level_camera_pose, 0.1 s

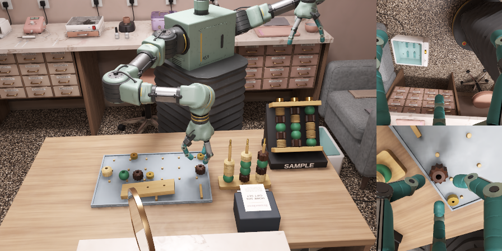R 28 774 995, 0 100 0, -53 0 85, 45, tips 0 -31 146, 26 15 146, -26 15 146. L 475 519 1476, 0 100 0, -78 0 -62, 142, tips 0 82 147, 71 -41 147, -71 -41 147. Base. Camera 859, -1 54 84, 100 2 0
R507694499500600500447500585045t500500500i500500500m500500500 L619630619500600500422500438142t500500500i500500500m500500500 B500500500

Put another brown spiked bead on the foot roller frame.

R507695499500600500447500585045
